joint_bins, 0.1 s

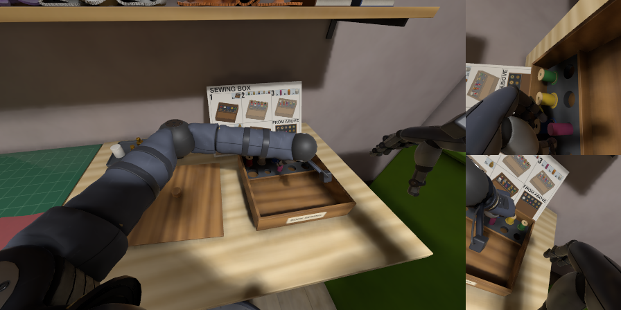R joints -22 130 32 118 105 -44 33, 495 -225 1036, 0 0 -100, 94 34 0, 96, tips 15 -12 123, 21 106 124, 4 106 125, -13 107 122, -28 104 102. L joints 85 12 -91 89 38 -84 49, 619 5 873, 21 41 -89, -92 38 -5, 15, tips 15 -26 124, 15 -68 125, 7 -43 74, -10 -40 66, -21 -39 60. Torso joints 591. Base. Head 20 42. Camera 129 28 1310, 70 25 -67, 34 -94 0

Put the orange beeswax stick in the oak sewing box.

128 128 128 128 128 128 128 255 128 128 128 128 128 128 128 128 128 128 128 128 128 128 128 131 132 131 132 131 125 125 40 128 129 128 128 128 128 128 128 128 128 128 128 128 128 128 128 128 128 128 128 128
